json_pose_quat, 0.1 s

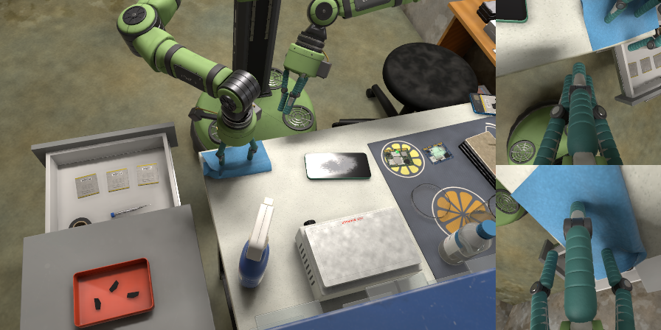R 528 -236 273, -5 0 -100, 100 0 -5, 66. L 469 -96 331, 49 -41 -77, 14 -83 54, 8. Camera 1010 -369 1051, -48 17 -86, 25 97 5
{"right": {"position": [0.528, -0.236, 0.273], "rotation": [0.018, -0.707, -0.707, 0.021], "gripper": 0.066}, "left": {"position": [0.469, -0.096, 0.331], "rotation": [0.256, 0.929, 0.140, 0.226], "gripper": 0.008}}

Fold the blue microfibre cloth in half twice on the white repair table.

{"right": {"position": [0.517, -0.227, 0.270], "rotation": [0.018, -0.713, -0.701, 0.021]}, "left": {"position": [0.467, -0.098, 0.328], "rotation": [0.226, 0.940, 0.057, 0.251], "gripper": 0.009}}
